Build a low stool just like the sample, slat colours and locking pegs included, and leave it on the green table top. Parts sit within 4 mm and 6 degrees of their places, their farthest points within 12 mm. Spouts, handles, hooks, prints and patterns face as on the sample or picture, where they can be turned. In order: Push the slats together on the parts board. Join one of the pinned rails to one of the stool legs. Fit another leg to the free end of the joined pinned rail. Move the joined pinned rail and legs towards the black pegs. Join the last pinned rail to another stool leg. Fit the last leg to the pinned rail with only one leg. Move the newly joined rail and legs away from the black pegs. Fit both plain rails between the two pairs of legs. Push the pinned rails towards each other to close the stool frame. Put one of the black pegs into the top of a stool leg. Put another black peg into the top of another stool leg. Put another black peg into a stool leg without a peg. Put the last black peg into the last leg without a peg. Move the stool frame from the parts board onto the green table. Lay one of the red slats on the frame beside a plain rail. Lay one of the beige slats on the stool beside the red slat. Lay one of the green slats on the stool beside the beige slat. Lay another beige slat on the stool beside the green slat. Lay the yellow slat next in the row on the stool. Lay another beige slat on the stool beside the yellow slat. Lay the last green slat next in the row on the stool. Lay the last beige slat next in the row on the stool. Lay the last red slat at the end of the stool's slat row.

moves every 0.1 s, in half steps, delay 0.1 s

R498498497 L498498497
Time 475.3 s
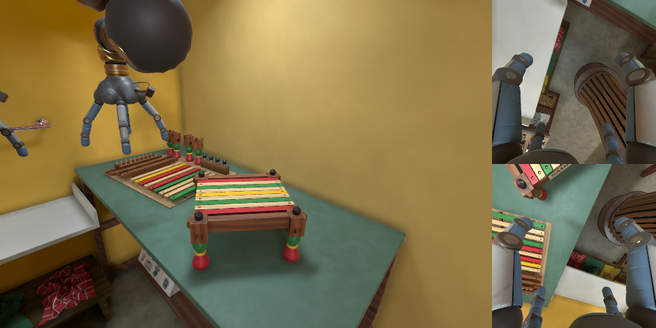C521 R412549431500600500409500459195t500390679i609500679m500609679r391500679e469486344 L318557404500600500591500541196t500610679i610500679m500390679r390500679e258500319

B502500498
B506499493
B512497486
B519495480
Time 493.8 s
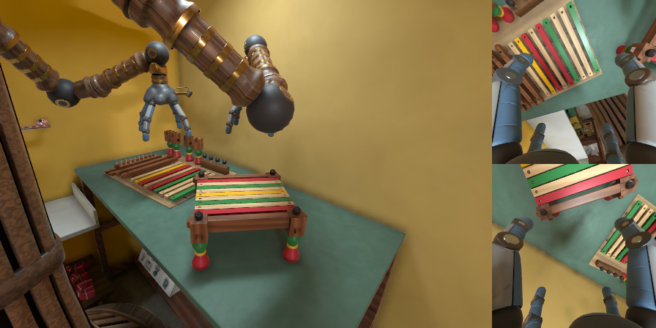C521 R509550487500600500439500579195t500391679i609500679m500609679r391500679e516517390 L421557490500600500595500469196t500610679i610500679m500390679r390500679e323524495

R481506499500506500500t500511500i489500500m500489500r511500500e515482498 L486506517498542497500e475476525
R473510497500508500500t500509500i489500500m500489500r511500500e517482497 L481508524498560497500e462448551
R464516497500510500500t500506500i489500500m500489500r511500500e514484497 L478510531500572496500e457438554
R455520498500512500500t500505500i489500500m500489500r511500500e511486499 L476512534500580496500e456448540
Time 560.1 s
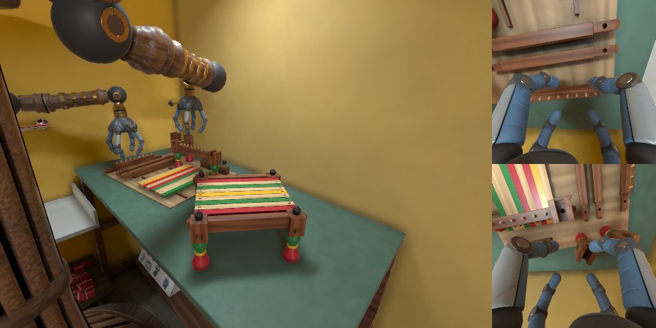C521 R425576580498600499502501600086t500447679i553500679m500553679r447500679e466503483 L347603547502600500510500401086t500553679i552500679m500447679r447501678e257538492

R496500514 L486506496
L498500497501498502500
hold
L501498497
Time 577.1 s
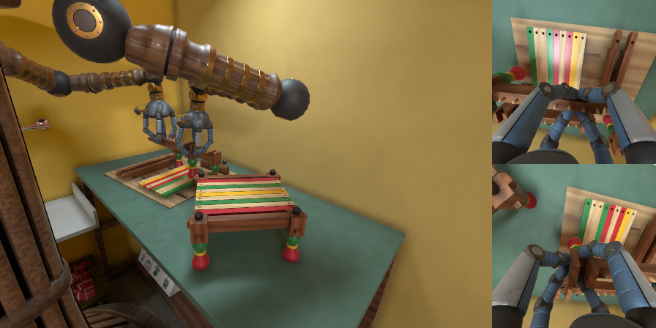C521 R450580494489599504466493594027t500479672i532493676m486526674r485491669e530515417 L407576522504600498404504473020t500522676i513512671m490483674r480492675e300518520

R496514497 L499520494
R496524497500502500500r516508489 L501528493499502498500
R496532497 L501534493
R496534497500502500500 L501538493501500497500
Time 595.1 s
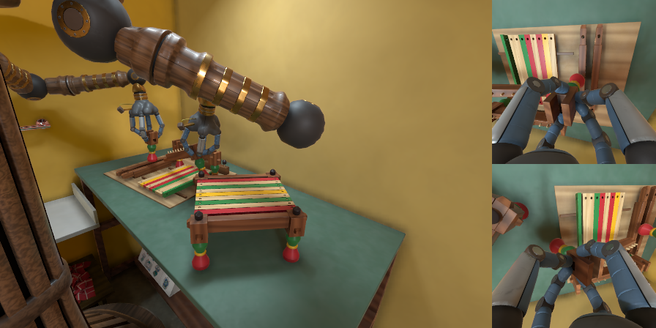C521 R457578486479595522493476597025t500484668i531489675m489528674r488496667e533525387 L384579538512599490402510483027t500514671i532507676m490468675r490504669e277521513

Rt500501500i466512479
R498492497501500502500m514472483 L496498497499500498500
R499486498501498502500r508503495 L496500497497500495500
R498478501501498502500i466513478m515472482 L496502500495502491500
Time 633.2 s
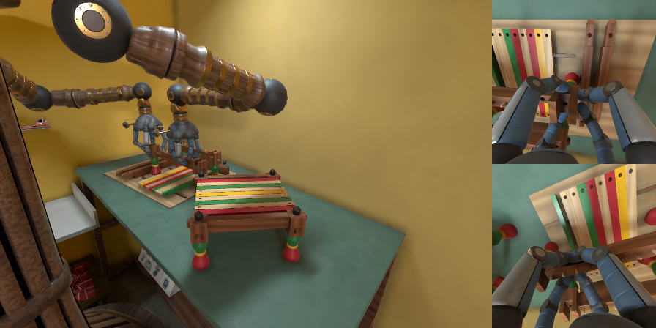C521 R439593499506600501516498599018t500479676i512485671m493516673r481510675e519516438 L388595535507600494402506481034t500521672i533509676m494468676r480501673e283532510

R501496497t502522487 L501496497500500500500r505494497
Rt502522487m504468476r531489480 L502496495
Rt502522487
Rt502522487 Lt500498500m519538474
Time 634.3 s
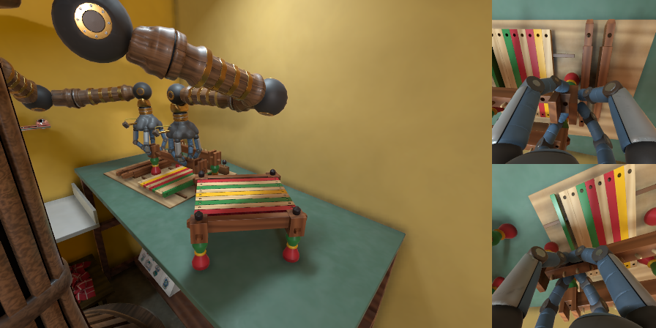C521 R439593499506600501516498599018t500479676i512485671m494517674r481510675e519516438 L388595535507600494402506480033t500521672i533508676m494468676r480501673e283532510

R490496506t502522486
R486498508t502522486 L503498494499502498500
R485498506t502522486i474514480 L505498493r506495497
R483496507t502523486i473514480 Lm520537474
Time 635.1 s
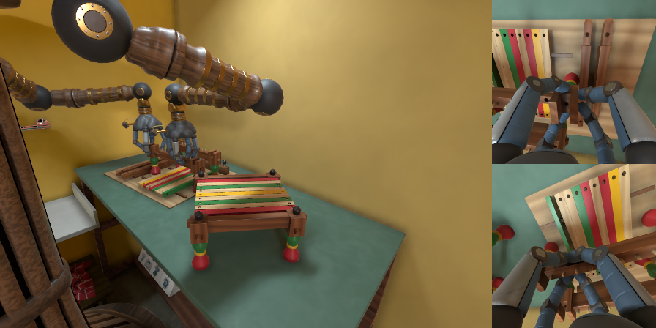C521 R436593501507600501516498599018t500479676i512485671m493517674r481510675e516516441 L387595536507600494402506481033t500522673i533509676m493469675r480502673e282532510

R482496508
R482498508 Li463478474
R482498508 L509496491499502498500
R482496508
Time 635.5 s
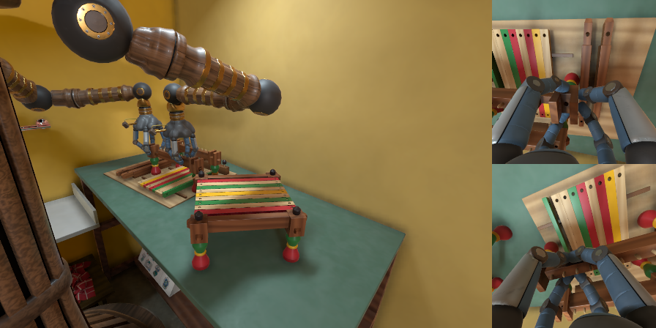C521 R434593502506600501516498599018t500479676i512485671m493517674r481510675e515517443 L387595536507600493402506482033t500522673i533508676m493469675r480502673e283532510

R483496507
R483496507 L509498488498502497500
R482496508
R482498508
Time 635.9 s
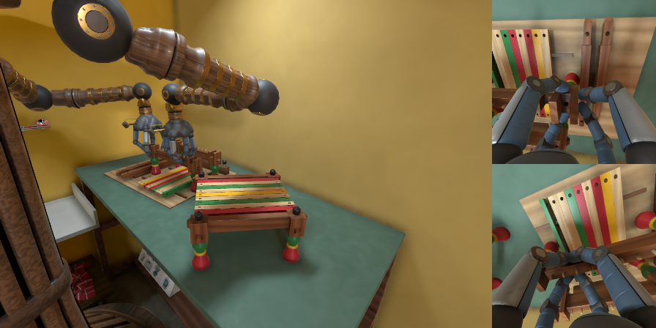C521 R432593504506600501516498599018t500479676i512485671m493517674r481510675e513517445 L387595536508599493402506483033t500522673i533508676m493469675r480502673e282532510

R482498508
R484496509
R486496508 L510496490498502497500
R487496505
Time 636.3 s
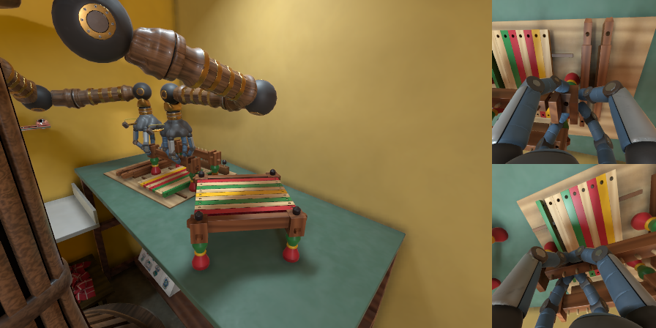C521 R431593505506600501516498599018t500479676i512485671m494517674r481510675e512517446 L387595536508599493402506483033t500522673i533508676m493469675r480502673e282532510

hold
Lr506495497
hold
Ri474515481m506469478
R492498502
R495500498 L509498488m522536475
R500500496 L513500486
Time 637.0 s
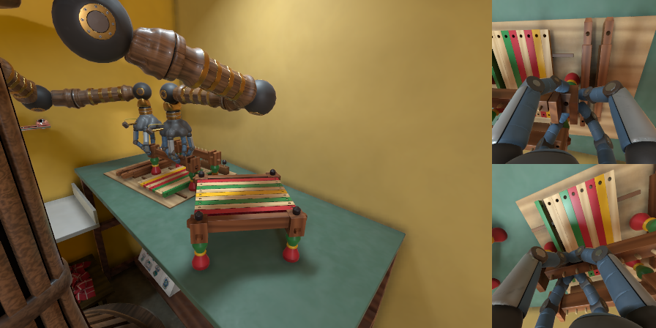C521 R430593505506600501516498599018t500479676i512485672m493517674r481510675e512517446 L388595536508599493402507483033t500521673i533508676m493469675r480502673e283532510

R505500493 L514500488
R507502492 L514500488500500500500
R507502492 L510500490
R505500493 L509502491
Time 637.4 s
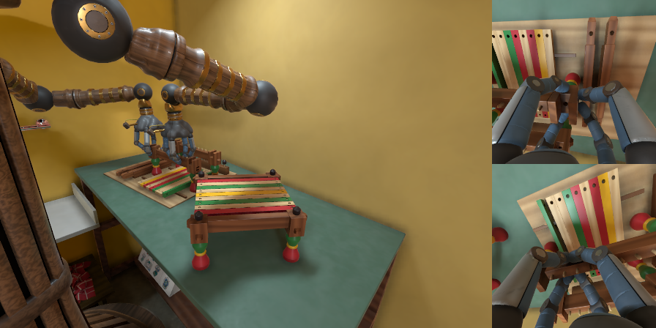C521 R432593504506600501516498599018t500479676i512485672m494517674r481511675e514518444 L389596534508599493402506483033t500521673i533508676m493468675r480502673e284533510

R504502495
hold
hold
R501498497
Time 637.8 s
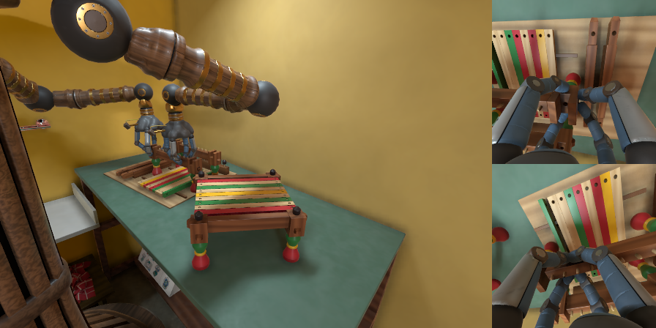C521 R433593503506600501516498599018t500479676i512486672m494517674r481511675e514518443 L390596534508599493402507483033t500521672i533508676m493468675r480502672e284533510

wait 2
R499498498 Lm521537474
R499496498
Rt500523486m505468477r532488478
Lt499498499
Ri474515481m506469477r531488478
R501498497t500520487i475510481m505472480r529493480
Rt500509495i490505493m503487492r513495493
Rt500499500i502501500m502501500r498499500
Rt500498500i503501500m502502500r497498500
R499500498t500497500i503502500m502503500r497498500
Rt500498500i503502500r497498500
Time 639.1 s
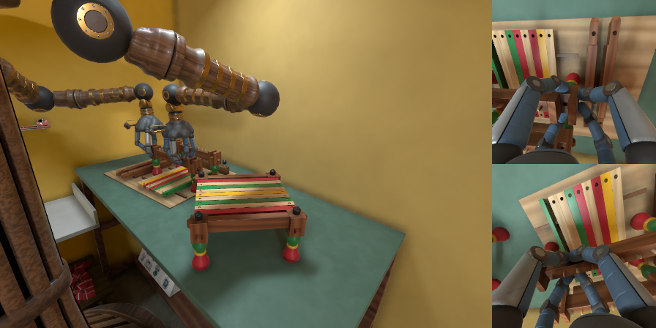C521 R433593503506600501516498599024t500476677i515485672m495520675r478511675e514518443 L390596534508599493402507483033t500521672i533508676m493468675r480502672e285533510

Rt500496500i504502501m501503500r496498500 Lt499499499
Rt500489501i518508505m503513502r487495502
Rt500483501i528509506m504519503r479491503
Rt500481501i536509505m504523503r472490503 Lt499499500
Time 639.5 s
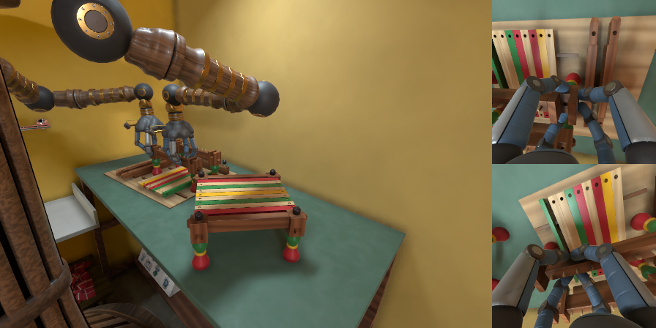C521 R433593503506600501516498599040t500468677i526490675m497528676r470508676e514518443 L390596534508599493402507483033t500521672i533508675m493468675r480502672e285533510

Rt500481501i530510502m502522502r472491501 Lt499499500
Rt500488501i513506501r485496501 Lt499499500
Ri501503501m500508501r493498501 Lt499499500i462478474
Lt499499500
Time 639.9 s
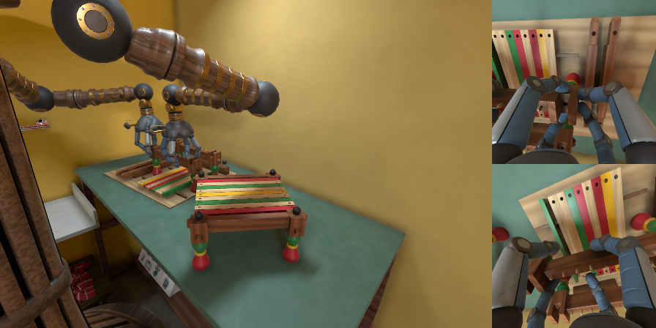C521 R433593503506600501516498599085t500447679i557500678m500552678r443499678e514518443 L390596534508599493402507483034t500521672i533508675m493468675r480502672e284533510

Ri497500500r500499500 Lt499499500
Rm500501500
Rr502500500
Rr502500500
Rr503500500
Rr503500500
hold
Rr502500500
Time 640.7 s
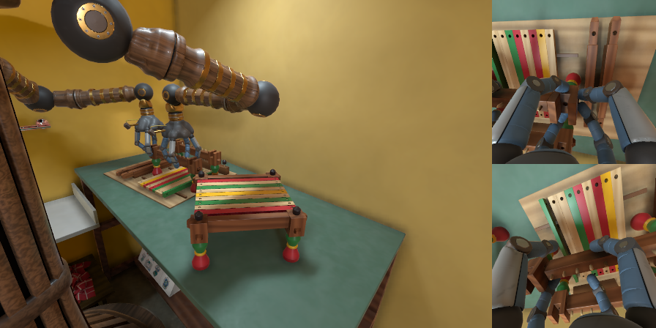C521 R433593503506600501516498599088t500446679i554500679m500554679r446500679e514518443 L390596534508599493402507483034t500522673i533508675m493468675r480502673e284533510

Rr502499500
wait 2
R501500497500496500500 Lt499499500r506496497
R501500497498490501500r501500500 Lt499499500
R501500497497486504500
R501498497499482503500r500501500 Lt499499499
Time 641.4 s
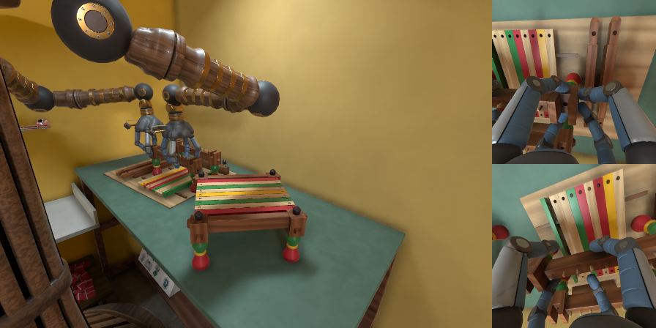C521 R433594503505600501511499599088t500446679i554500679m500554679r447499679e515518443 L390596534508599493402507483034t500522673i533508675m493468675r480502672e285533510

R503496496499482503500r499500500 Lt499499499
R503496496499482503500r499500500 Lt499499499
R503496496500482504500 Lt499499500
R501496497498482505500 Lt499499500
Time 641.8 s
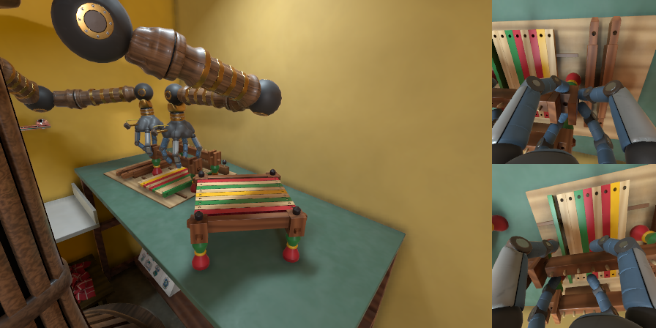C521 R433593503503600501496500600088t500446679i554500679m500554679r446500679e516517441 L390596534508599493402507483034t500522672i533508675m493468675r480502672e284533510

R501496497497482504500 Lt499499500
R501496497499484503500 Lt499498500
R508496493e509488495 Lt499499500
R517498486500498500500e515492485 Lt499499499
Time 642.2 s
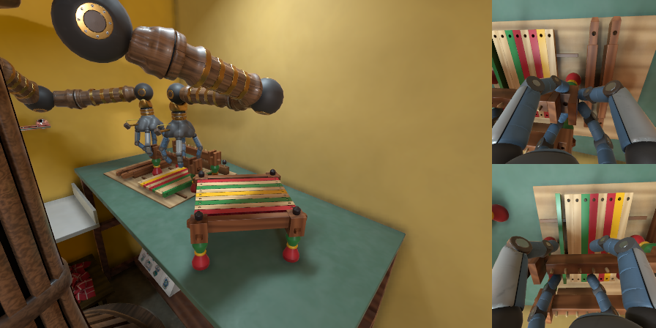C521 R433593502500600500484500599088t500446679i554500679m500554679r446500679e518515440 L390596534508599493402507483034t500522673i533508675m493468675r480502672e284533510

R527500478e519498473 Lt499499499
R536502471e523498464 Lt499499499
R542500469 Lt499499500
R542500469 Lt499499500
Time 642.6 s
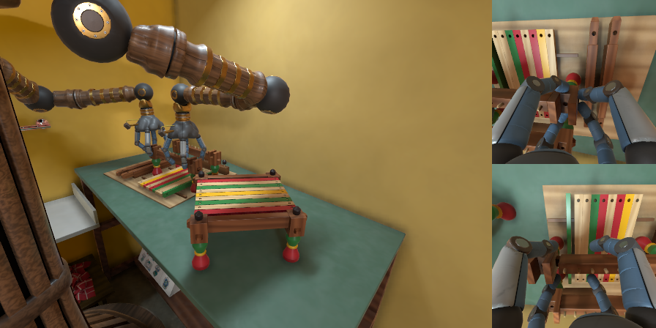C521 R440593497500600500484500599088t500446679i554500679m500554679r446500679e523514432 L390596534508599493402507483034t500522672i533508675m493468675r480502672e284533510

R540502469 Lt499499500
R538502470 Lt499499500
R532506475500496500500 Lt499499500
R523510485500494500500 Lt499499500
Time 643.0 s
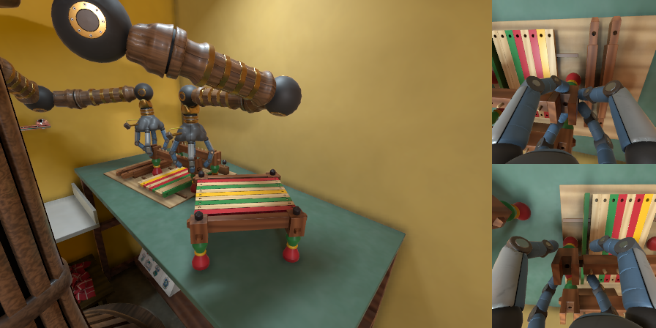C521 R449593491500600500483500599088t500446679i554500679m500554679r446500679e528514422 L390596534508599493402507483034t500522673i533508675m493468675r480502672e284533510

R517512490500494500500 Lt499499499
R513512490499494498500 Lt499499499
R508506493 Lt499499500
Re502494503 Lt499499500
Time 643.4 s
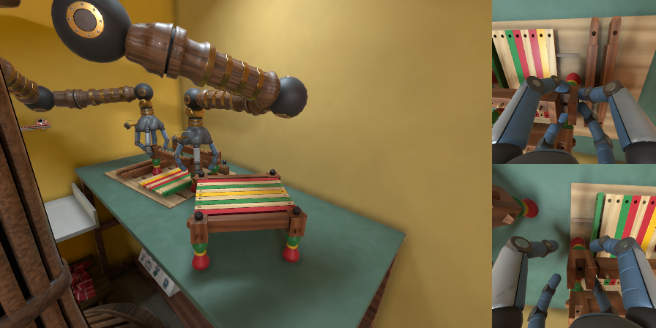C521 R453596489500600500478500598088t500446679i554500679m500554679r446500679e530514419 L390596534508599493402507483034t500522673i533508675m493469675r480502672e284533510

R499500498500500500500 Lt499499500
Lt499499500
R499498498 L499498498t499499500
Lt499499500r507497497
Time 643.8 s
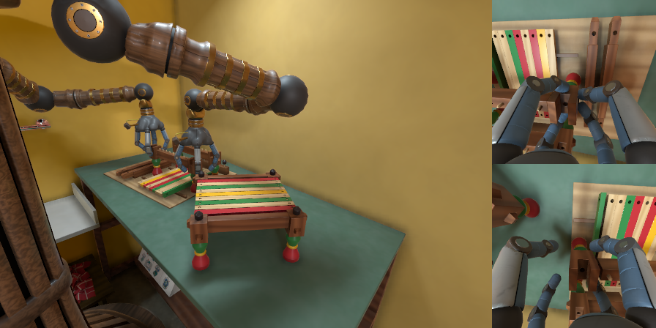C521 R453596489500600500478500598088t500446679i554500679m500554679r446500679e530513419 L390596534508599493402507483034t500522673i533508675m493468675r480502673e285533510

Lt499499499
Lt499499499
Lt499499499
Rt500505500i495500500m500495500r505500500 Lt500499500i477493488m507523488r503498498
Rt500508498i489500497m500489497r511500497 Lt500500501i499500500m500501500r501500500
Rt500502500i499500500m500498500r502500500 Lt500501500i501500500m500499500r499500500
Rt500504499i495500499m500495499r505500499 Lt500501500i501499500m501498500r498499500
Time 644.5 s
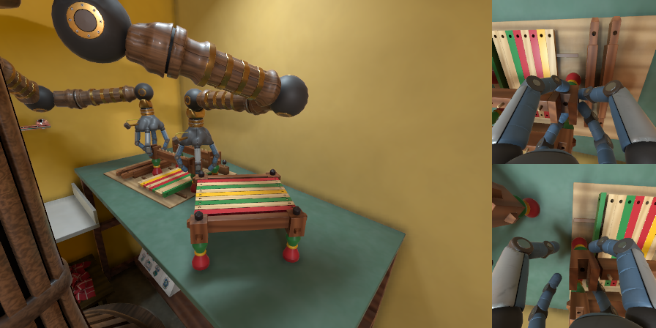C521 R453596489500600500478500598075t500452678i547500677m500547677r453500678e530513419 L390596534508599493402507483035t500523673i535510676m492468676r480503673e285533510

Rt500513496i483500495m500483495r517500495 Lt500502500i501498500m501498500r497499500
Rt500503499i496500499m500496499r504500499 Lt500503500i502498500m501498500r497499500
Rt500495502i506500502m500506502r494500502 Lt500515502i511495501m504489501r484499503
Ri509502503m502510503 Lt500520504i518495502m505481502r478499505
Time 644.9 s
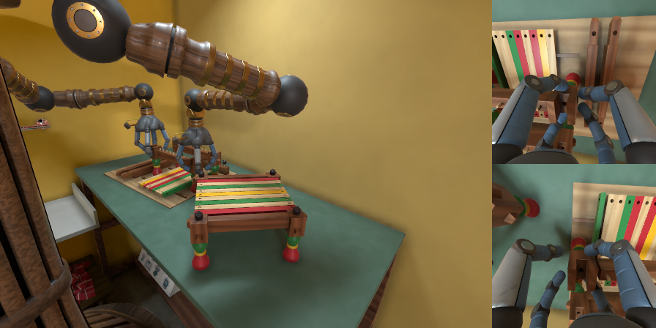C521 R453596489500600500478500598064t500458676i542499677m498542677r461500676e530513419 L390596534508599493402507483042t500526673i537509676m493465676r477502673e285533510

Ri507501502 Lt500518504i516493502m506484502r479498505
Ri502500501m500502501 Lt500510503i506495501m504493502r487499503
Lt500505501i499497500m502501501r493499501
Ri499500500m500499500 Lt500503501i496499501
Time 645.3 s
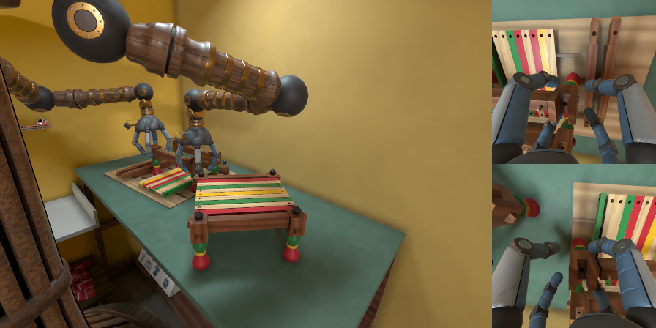C521 R453596489500600500478500598079t500452679i550500679m500550679r452500679e530513419 L390596534508599493402507483078t500546678i553501678m499448678r454501678e285533510

hold
hold
R499498498500498500500 L499500498504502503500r499500501
R499498498500496500500 L499502498506504506500
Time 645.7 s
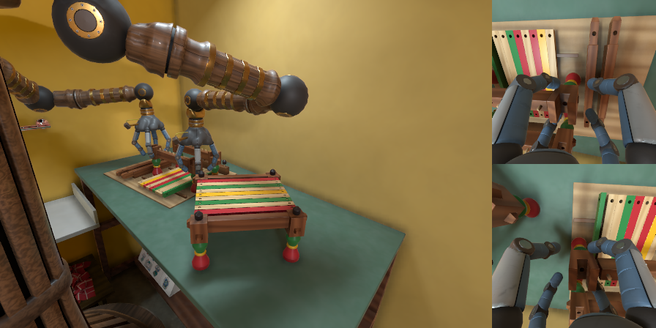C521 R453596489500600500478500598078t500452679i549500679m500549679r452500679e530513419 L390596534508599493402507483078t500549679i549501679m500451679r452500678e285533510

L498500497507506508500
L498498497509508509500
L499498498507506508500
hold
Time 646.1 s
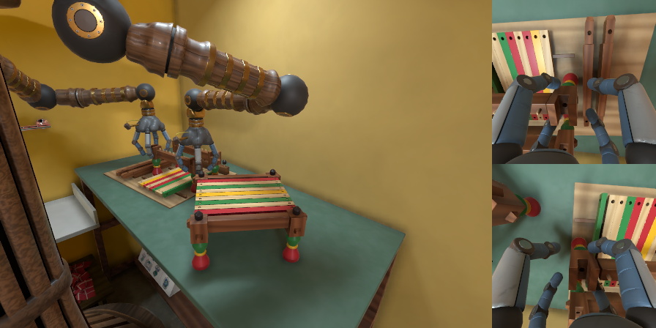C521 R453596489500600500477500597078t500452679i549500679m500549679r452500679e530513419 L390596534502600499401502489078t500549679i549501679m500451679r451500679e287530512

hold
hold
Rt500506500i494500500m500493500r505500500 Lt500495500i494499499m500505500r506500499
Rt500511500i488500500m500488500r511500500 Lt500489500i488499499m500510500r512500499
Rt500512500i487500500m500487500r512500500 Lt500488500i487500500m500511500r512500500
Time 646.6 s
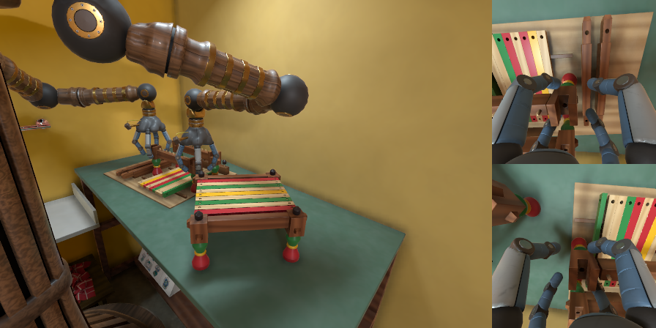C521 R453596489500600500477500597072t500455679i546500679m500546679r454500679e530513419 L390596534501600499401500489073t500546679i546500679m500453679r454500679e288530512

Rt500511500m500495500r512500500 Lt500488500i493500500m500512500r511500500
Rt500501499i494501497m501493497r503500499 Lt500499499i496500498m501505498r502500499
Rt500507495i481501491m501480491r513500493 Lt500493495i483499492m502517492r513500493
Rt500516490i467501482m501465482r525500485 Lt500484490i468499483m502531483r525500485
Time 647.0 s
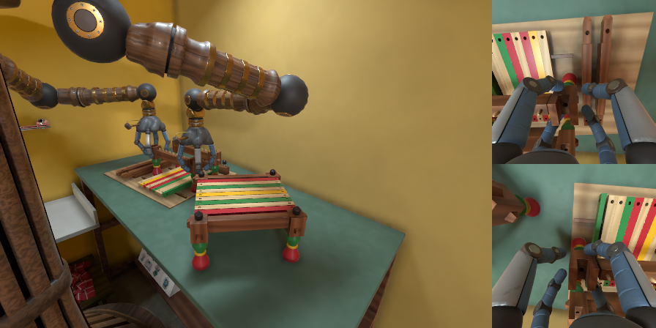C521 R453596489500600500477500597057t500465678i541499680m498541680r466500678e530513419 L390596534501600499401501489056t500535678i541501679m498459679r465500678e288530512

Rt500523487i459501476m502458476r532500480 L496498500t500477487i459498477m502539477r533500480
Rt500515491r523501485 Lt500485491m504536479r522499486
Rt500509495i463507479m508468481r517504490 Lt500492495m507531482r517496490
Rt500507496m510469482r513506492 Lt500493496i466493480m509531483r513494492
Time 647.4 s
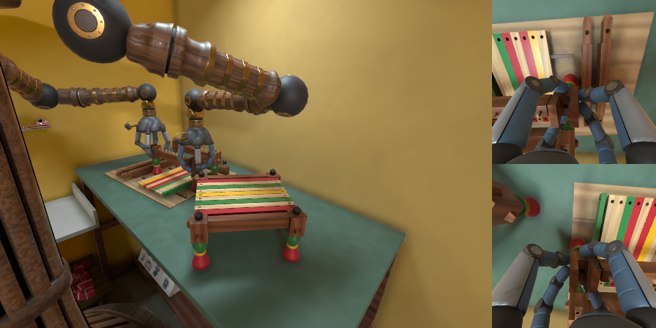C521 R453596489500600500477500597032t500480670i534493676m492531675r482496669e530513419 L390596534501600499401501489034t500521670i535506676m493467674r482504669e288530512

Ri465509479m511469482
Lm510531483
Ri464509479m512469481 Li466492480
Lm511531483r513493493
Ri464510479m513468481
Rr513507493
Li465492480m512531482
Rt500506497m514468481r512507493 L499496498m512532482
R497498499i463510478m514467480 L501498497t500494496r512492492
R494498501 L502498495i465492479m513532481
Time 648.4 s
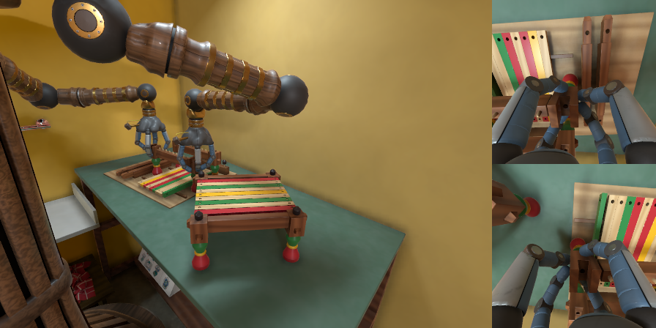C521 R453596489500600499477500597032t500479671i534493676m492531675r482496669e530513420 L390596534501600499401500489034t500521670i535506676m493467675r482504669e288530512

R492496502t500506496i463511478m515467480 L505498493
R489496504 L509496491r512491493
R485496506 L512496489t500493496
R483496507i463512477m516468480r512509493 L513496486i465490479m514531482
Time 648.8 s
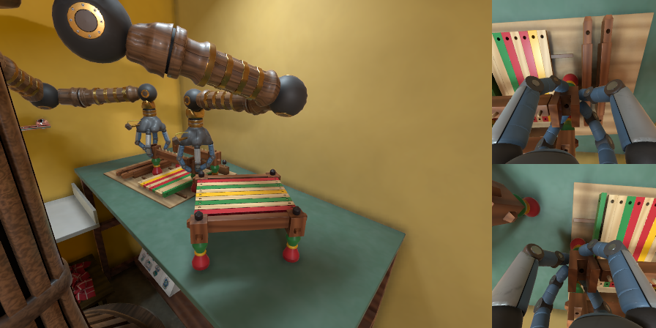C521 R453597489500600499477501597032t500478671i534492676m492529675r482494670e529513421 L391596534500600499401500488034t500522671i534508676m493469674r481505669e289530513

R482496508r511509493 L515498485
R480496509m517469480 L516498484
R480494509t500510494i466509480m509471482r516506490 L518498483t500490494i467491481m507528483r515494490
R478494510 L520496482
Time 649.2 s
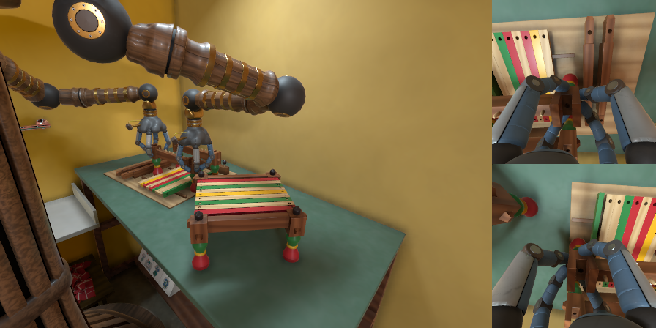C521 R452597490501600499477501597033t500476672i533491676m491528674r480493670e528514422 L392596533500600500401499488034t500524672i534509676m492470674r481507670e290530513

R476494511 L521496479
R475496512t500512493m511473483 L522498478
R473494513 L524498477
R474494515 L524498477
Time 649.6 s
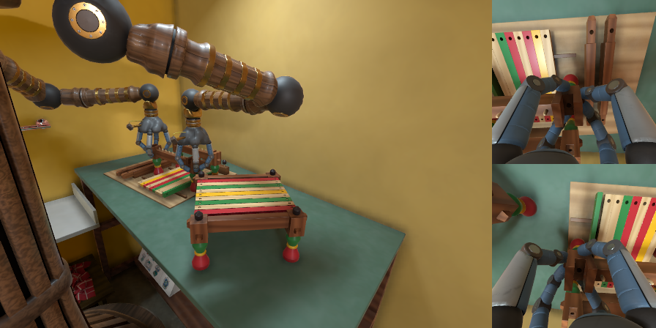C521 R451597491501600498477502597032t500474673i533489676m489526673r479491670e527514424 L393596532499600500401499489034t500527672i533510676m490473673r479509670e291530513

R472494516 L526498476
R469494515 L526498476
R500496496503500501500 L496498497499500498500
R502496495504500503500 Lm510523486
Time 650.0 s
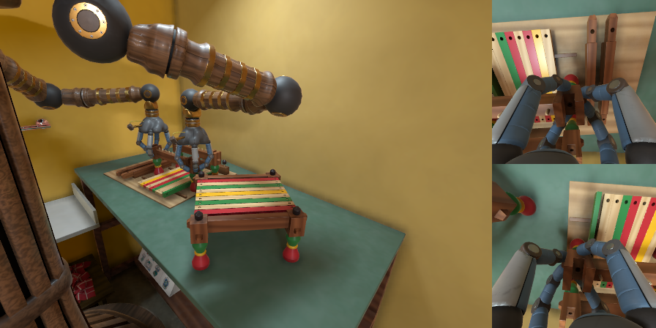C521 R451597491502600499476502597032t500474672i533490676m488526673r479492670e528514424 L393596532499600500401499490034t500526672i533509676m490472673r479508670e291530513

Li467491481m510526485r518493490
R494496501501502502500t500511494i467508480m512471482r518506489 Li467493481m511528484
hold
hold
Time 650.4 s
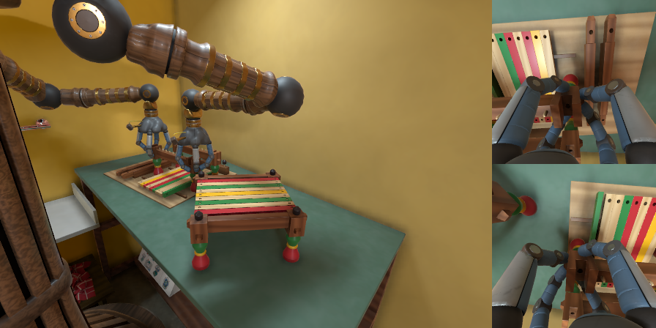C521 R451597491501600499476501597032t500476672i533491676m488527673r479493670e528514423 L392596532499600500401499489034t500525672i533509676m490471673r479507670e291531513

R493494499502500503500 L501496493500500496500
R493492499
R493488499 L502490492499500498500t500490495m510528483
R494478501 L503480494
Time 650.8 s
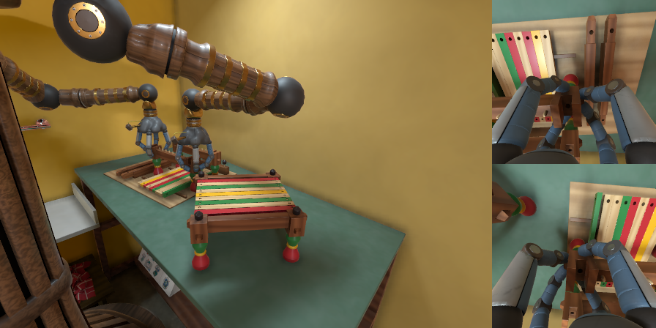C521 R451596491500600499476501597032t500476672i533491676m488527673r479493670e528514422 L392596532500600500401500489034t500525672i533509676m490471673r479507670e290531513

R496464500 L504466495
R496452500 L503450494
R498442508 L504442503
R502440524 L509440520
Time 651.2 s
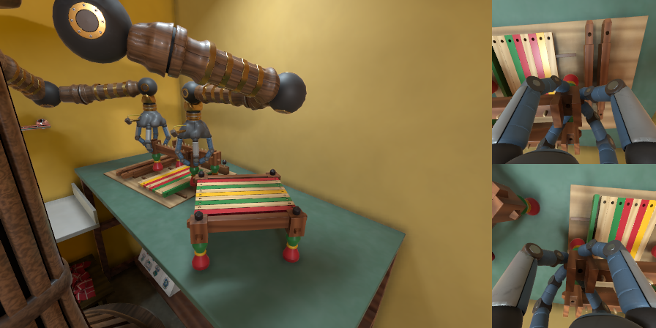C521 R451587491500600500476500597032t500476672i533491676m489527673r479493670e529510423 L392586533500600500401500489034t500525672i533509676m490471673r479507670e290527514

R505448534i466509480r517505490e498468524 L512448530
R506464531 L511464528
R503480521 L509480516
R499488510
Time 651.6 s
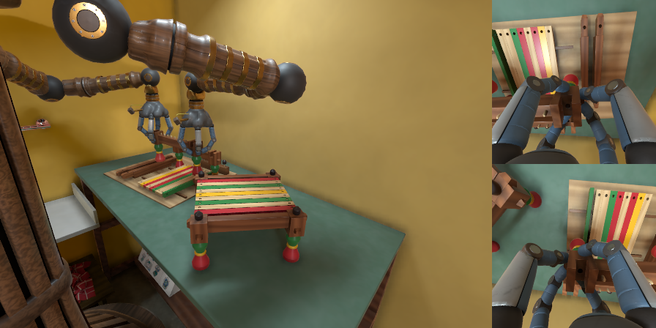C521 R453579498500600499476501597032t500476672i533491676m489527673r479493670e529505427 L394579539500600499401500489034t500525672i533509676m490471673r479507670e293522517

hold
Rt500510495m511470481
hold
hold
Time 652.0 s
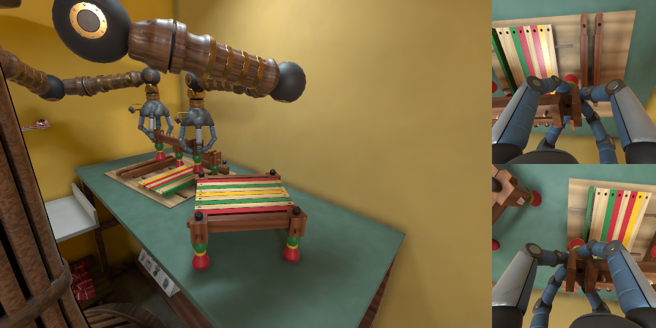C521 R453579498500600499476501597032t500475672i533491676m488527673r479493670e529504427 L394579539500600500401500489034t500525672i533509676m490471673r479507670e293522517

B500499499
B499498497
B498497494
B497496491
Li467492480m510529482r518495490 B497494489
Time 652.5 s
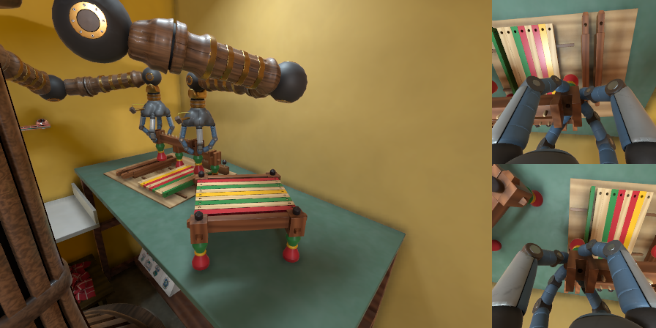C521 R455579496500600499477501597032t500475672i533491676m488527673r479493670e531504423 L397579538500600500400500490034t500525672i533509676m490471673r479507670e296522517

B497493487
B496492485
B495492484
L502496495 B495492484
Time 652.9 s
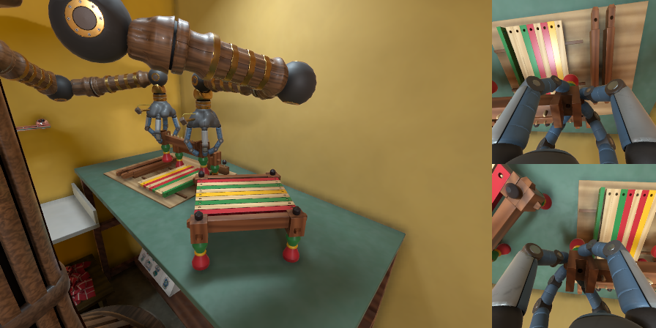C521 R463579489500600499482501598032t500475672i533491676m489527673r479493670e535504413 L407579534500600500400500495034t500525672i533509676m490471673r479507670e306522518

B496492484
B496492485
Ri466510479r517504490 B496493486
B497494488
